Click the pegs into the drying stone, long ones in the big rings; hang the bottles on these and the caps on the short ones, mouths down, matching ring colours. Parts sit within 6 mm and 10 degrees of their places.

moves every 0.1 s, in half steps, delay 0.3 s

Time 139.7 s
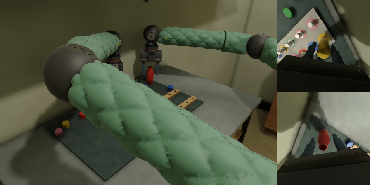C531 R517637529500600500600500503055e641586500 L473630479500600500503500600053e470550353

R500490497 L501490498
R500480497 L501478498
R501464493497500500500 L503456497
R502446488493502502500 L503432497503500497500
R499438482487506507500 L508420496506496489505
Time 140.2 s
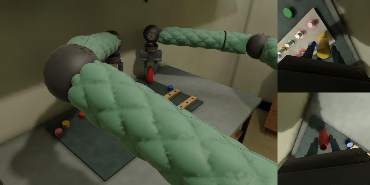C531 R517637529500600500600500503036e641585500 L473630479500600500503500600053e470550353

R496442473478508511500 L515424497512492479500
R494454469472510513500 L522444498515490471500
R492462468469510513500 L521460499518488468500
R495462468469510513500 L521468499518488465500e478540485
R495462465469510513500 L523472500519488467500
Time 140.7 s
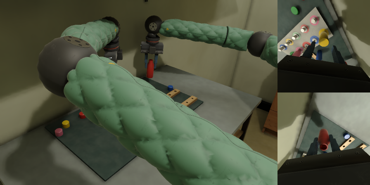C531 R516625526495599491600505500036e642583501 L475615479507600504501496600058e469545349

R496460466469512513500 L524472499518488468500
R495460468470510515500 L522472498518488468500
R495460468470510515500 L522472498516490467500
R495460468469510513500e496516499 L521474499518490465500
R495458468469510513500e498516499 L523472500519488467500
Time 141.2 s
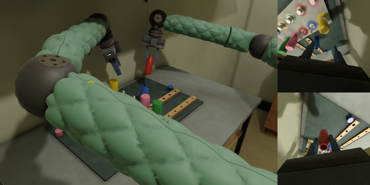C531 R515616518481592465598515487036e646586501 L480607479533592521487483598058e461551339

R494456469469510513500e500522497 L521470499519488467500
R495458468470510515500 L522468498518488468500
R495458471469512513500 L520470498519488467500
R495458471469512513500 L520470498519488467500
R494458469469510513500 L518470499519488467500e490560490
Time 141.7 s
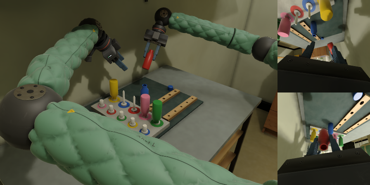C531 R513607511467577445594522474036e650590501 L486601480555575538471474592058e455562331

R494456469470510515500 L518468499518490468500e494560495
R495458471470510515500 L517468498518490468500e495566493
R497456472470510515500 L518468497518488465500
R495458471469510513500 L515470497518488465500
R494454472469510513500 L517466498519488467500
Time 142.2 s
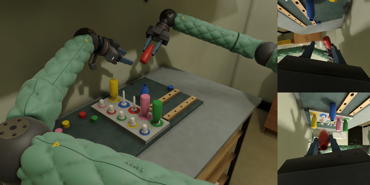C531 R512597504452555431588524459036e655596501 L491593480568550554454471584058e450575323

R494456472468510515500 L518468497519488467500
R496458473470510515500 L517468495518488468500
R497458475472510513500 L514468496518490468500
R498464478474510513500 L512470497517490470500
R498472483481508511500 L511478496514492476500
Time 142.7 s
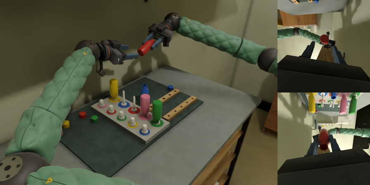C531 R510586497440529425580522444036e659603500 L495586480572519567437475574058e449591317

R499482489488504506500 L508484496510494485500
R501488493 L504490495505496491500
R499492494496500502500 L501492496504498495500
L500494497
hold
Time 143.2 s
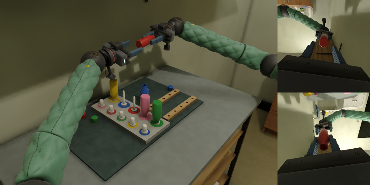C531 R509579493433509426574517435036e663609498 L498580480568496574427482566058e450607315

hold
hold
L509496505
L519496518
L534494535e516496551
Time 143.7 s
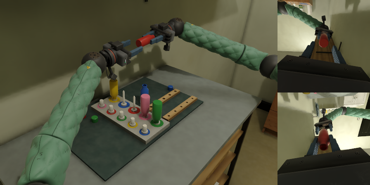C531 R509578493433507426574517435036e663610498 L498580480567493574426483565058e451609315

L540492542
L537490537
L527494524
L514494511
L506496502
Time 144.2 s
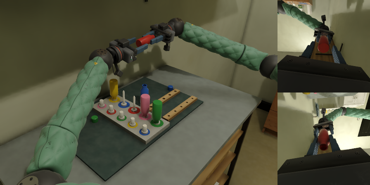C531 R509579493433507426574517435036e663610498 L504579488567493574426483565058e453607322

hold
hold
L501496498500500500475
hold
hold
hold
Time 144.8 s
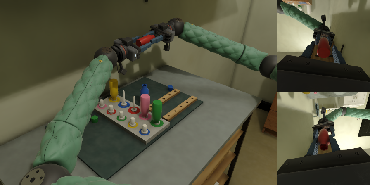C531 R509578493433507426574517435036e662610498 L507579490567493574426483565058e454606326

hold
hold
R501496496501500498518 L501496496
hold
hold
hold
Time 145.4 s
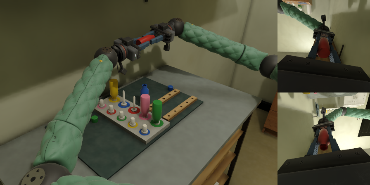C531 R509578493433507426574517435035e663610498 L507579491567493574426483565035e454606326

R503496503 L496496492
R512496510 L488498483
R527494524e503500500 L478502470496502505500
R543492542e516496500 L473508458492506514500
R556490552e520494501 L478512454488508524500
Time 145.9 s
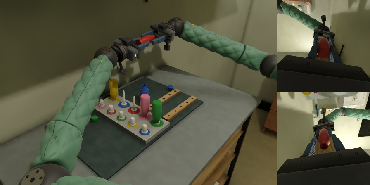C531 R510578494433507426574516435053e663610498 L507579490567493574426483565036e454606326

R560490550e521498499 L492516463486510530500
R552492541e517500498 L497518472482512532500
R536496526e506500499 L500518477481514533500
R520498513 L499520476481512533500
R509496505 L497518475482512535500
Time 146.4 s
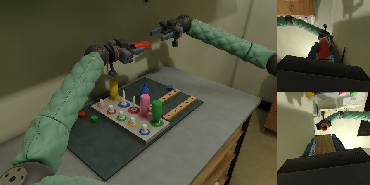C531 R522577505433507426574517435053e671608498 L502582481571511570434477571036e450596318

L497516475482512535500
L499516476481512533500
L499516476482512532500
L499518476481512533500e514438527
L499518476482512535500e516440528
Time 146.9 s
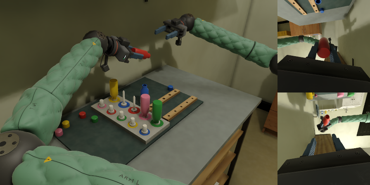C531 R526577508433507426574516435053e674607498 L502588476570542558450472582036e449577318

L499514476484512533500e519440531
L497516475482512532500e521448532
L494514475481512533500
L494514475481512533500
L496514476482512535500
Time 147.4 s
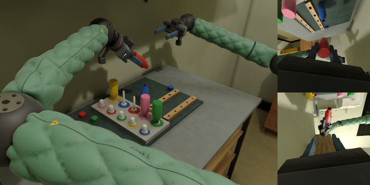C531 R526577508433507426574516435053e674607498 L501593471559569542467473590036e451559320

L494514475484512533500
L494512475481512533500
L493514474481512533500
L493512474482512535500
L493512474484512533500e531460538
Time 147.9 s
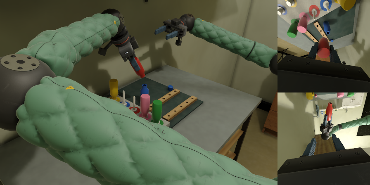C531 R526577508433507426574516435053e674607498 L499598465539589525484480597036e456545325

L492512475481512533500
L493520477482512532500
L495534478485510529500
L495538483488506521500
L496532489494504511500
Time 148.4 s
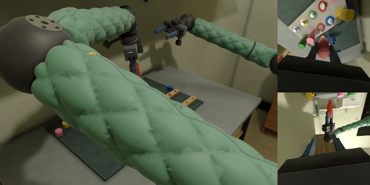C531 R526577508433507426574517435053e674607498 L497602459512599507499494600036e463532331

L498520493
L501510496
R501496496 L503502497
hold
hold
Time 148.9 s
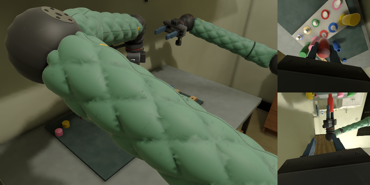C531 R526577508433507426574516435053e674607498 L496610457500600500504500600036e466530335

hold
hold
L500510497
L500526497
L500544497e501528524
L500552497
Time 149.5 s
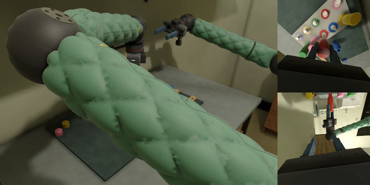C531 R526577508433507426574516435053e674607498 L497611457500600500504500600036e466530335

L500556497
L500556497
L500548497
L500534497
L501518498
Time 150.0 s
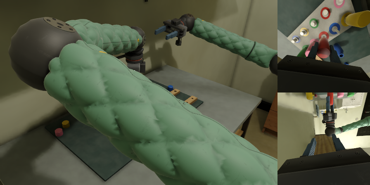C531 R526577508433507426574516435053e674607498 L496622457500600500504500600036e465535337

L501508498500500503517
L500500497
L500500497500500500500
hold
L500494497
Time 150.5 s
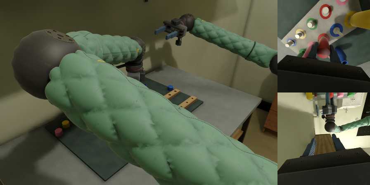C531 R526577508433507426574516435053e674607498 L496630457500600500504500600036e465539339

L501482496
L501466496
L503438500e511482509
L507416508500498500505e519472515
L519412533500494500500e531476538
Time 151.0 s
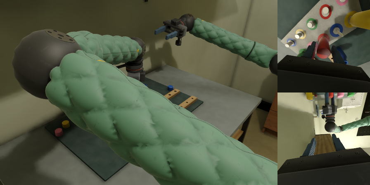C531 R526577508433507426574516435053e674607498 L496630457500600500504500600053e465539338

L534432560500492500500e544492566
L543460583500490500500e556508593
L547492592500488500500e560524602
L539530570502490501500
L523550542502494501500
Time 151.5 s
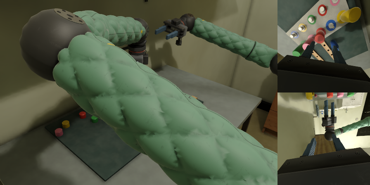C531 R526577508433507426574517435053e674607498 L500613464500600500500500600058e470531343

R498494493502500501500 L507548513
L502534501
L501516496
L503508497
hold
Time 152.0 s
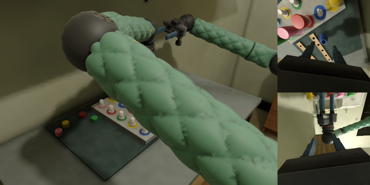C531 R526577508433507426574517435053e673607498 L508619479500600499494501600058e479536358

L500500497
hold
R501496496
L501498496
L501510496
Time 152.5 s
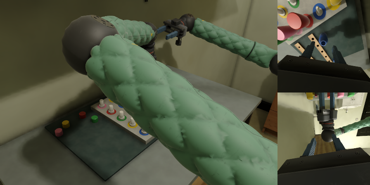C531 R526577509433507426574517435053e674607498 L508622480500600500494500600058e479538358

L501526496
L500548497
L500558497
L501554496e504540524
L501538496
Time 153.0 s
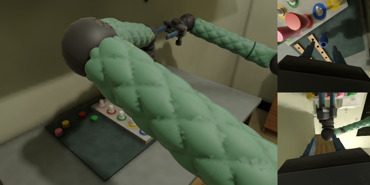C531 R526577508433507426574517435053e674607498 L508625479500600500494500600058e478539358

L503518497
L501508496
hold
L500498497500500500475
hold
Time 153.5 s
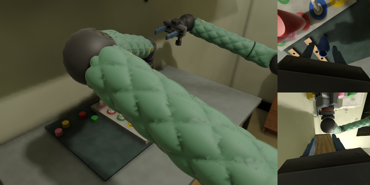C531 R526577508433507426574517435053e674607498 L508637479500600500494500600058e478544360

hold
hold
R499496494500500500505 L500494497
R498496493 L500484497
R493496489498500499500 L500470497
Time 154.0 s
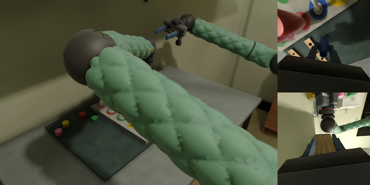C531 R526577508433507426574517435053e674607498 L508637479500600500494500600036e478545360

R488496483497500497500 L499444494504500498500
R483496476497500497500 L495424491507500495500
R474496469495500496500 L484416485516500487500
R467496461494502495500 L475428477523500480500e455506441
R459498455492502494500 L468444472529502477500
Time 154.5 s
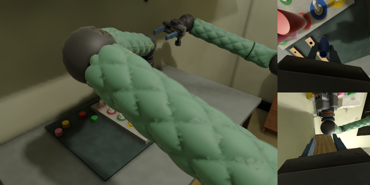C531 R525577507433507426574516435058e673607498 L508632479500600500494500600036e477542359

R459498452492500494500 L467456471530502475500
R458498451492500494500 L468462472530502475500
R458498451492500494500 L468466472530502475500
R458498451491500492500e459502500 L468464472530502475500
R456498449491500492500e456500501 L467462471530502475500
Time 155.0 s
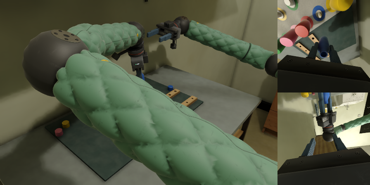C531 R516577498433506426574508434058e668609498 L502616474516597520493481598036e465541340

R456496449492502494500e454504499 L470460471530502475500
R456498447492502494500 L468460469530502475500
R456498449492500494500 L468460472530502475500
R456498449491500492500 L467460471532502477500
R456498449491500492500 L467460471532502477500e478578444
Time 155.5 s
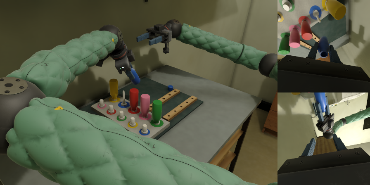C531 R504578486433504426574499433058e660609499 L493607467536583543488458590036e451554318

R457496448491500492500 L467460468530502475500e483578451
R456496449492502494500 L467458468530502475500
R458498451492502494500 L467460468530502475500
R461500453492500494500 L467456468531502474500
R463500457492500494500 L467458468531502474500
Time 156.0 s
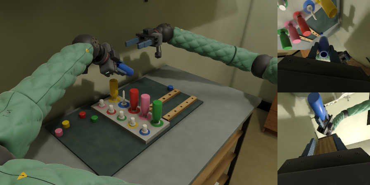C531 R493578473433502425574488434058e651610498 L485597461552559561479440577036e445570300

R469498465494500495500e457500493 L467456468532502477500
R477496471495502496500 L468458467532502477500
R486496479497500497500 L468458467530504475500
R491498485498500499500 L471462469526504477500
R493498492 L478468477522502482500
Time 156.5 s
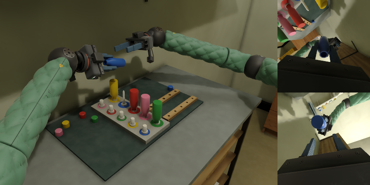C531 R482579463433501426573480434058e642610497 L476587453563529572465428560036e443590288

L484476485516500487500
R500496497 L493486492509500492500
R501496496498500499500 L498490496
hold
R501496498500500500500
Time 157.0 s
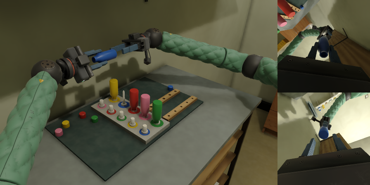C531 R479579460433500426572478435058e639609497 L468579447567503575453424545036e445607283

hold
hold
R503498497 L503498497502500501500
hold
R504498498 L501496498
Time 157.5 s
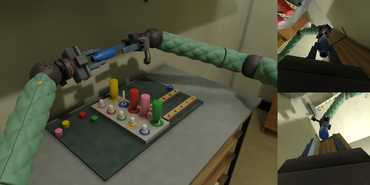C531 R479578459433500426572478435058e639609497 L468578446567501575452424543036e445608283

R504498501
hold
R503498500
hold
hold
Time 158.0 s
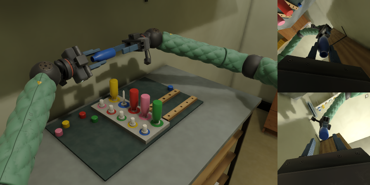C531 R480579459433500426572478435058e639610497 L468578446567500575452423543036e445609283

R494496488
R483496476
R470496461
R461496453
R465496457
R477496468
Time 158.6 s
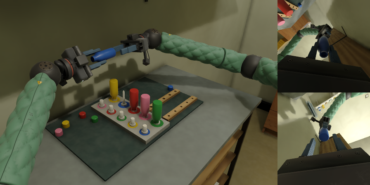C531 R477579457433500426572478435058e638610497 L468578446567500575452423543036e445609283

R488496483
R496496492 L504496498
Le500500513
hold
R501498498500500500475
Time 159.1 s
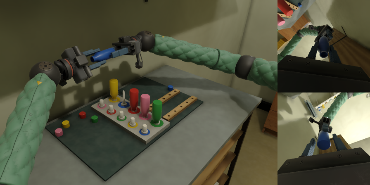C531 R470579449433500426572478435058e630610495 L468578446567500574452423543036e445609283

hold
hold
R504496498
hold
hold
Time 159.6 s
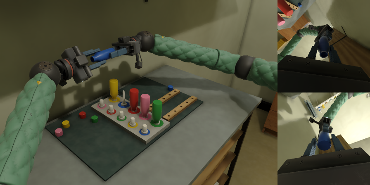C531 R470579449433500426572478435040e629610495 L468578446567500575452423543036e445608282

L503498500500500500518
hold
hold
L501496498
R507496503 L498496493
R514496511e503502500 L490496484
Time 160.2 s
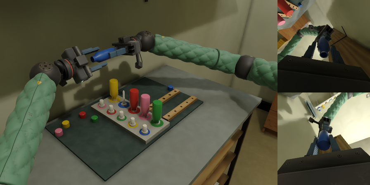C531 R470579449433500426572478435036e630610495 L468579446567500574452423543053e445608283

R524500524506498499500 L475500470499502502500
R533504532514492498500 L461504456497504507500
R532510531524488496500 L455514454493506515493
R522514518529484495500 L462524467490510525500
R514516508533482493500 L471534485486514530500
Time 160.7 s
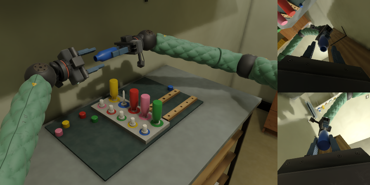C531 R473579452434502425573479435036e632609496 L464579442567501574453423544053e445608280

R511518506533482493500 L478538495484516533500e494458536
R511518506533482493500 L481538498484516533500
R511516506533482493500 L481534498485516534500
R510514503535482495500 L483536496485514534500
R509516505535482495500 L481536498485514534500
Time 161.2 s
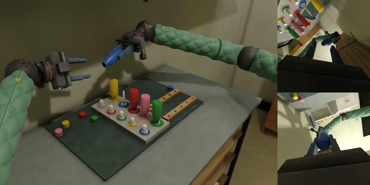C531 R477584456446526420581491442036e632599497 L455587437572525565477420556046e443601279

R509516505536482493500 L480536497485514534500
R509514508535482492500e461458492 L480536497484516533500
R509516508533482493500e463458491 L480534497484514533500
R509516508535482495500 L478534498485514534500
R511514509535484495500 L477534497485514534500
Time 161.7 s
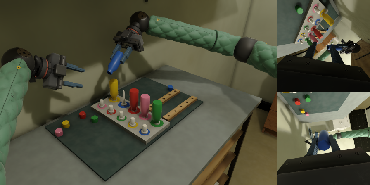C531 R479589458461552424589502455036e626589497 L449597436568553551508425566046e443591286

R509512508533484493500 L478534495485516534500
R508514509533482493500 L477534497485516534500e505468548
R508514509533482493500 L475534496485514534500
R510514510535482495500 L475532496482514535500
R510514510535482495500 L475532496484514533500
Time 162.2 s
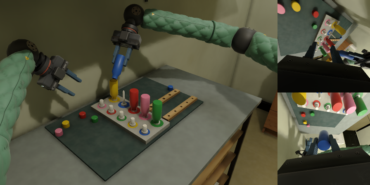C531 R481593460475575438595508471036e621578496 L443607436554577534538441572046e443583293

R508512512535482495500 L474532497485514534500
R508512512533482493500 L474530497485516534500
R508510512533482493500 L474530497485516534500
R508512512533482493500 L473530496485514534500
R507512511535482495500 L474538497485514534500
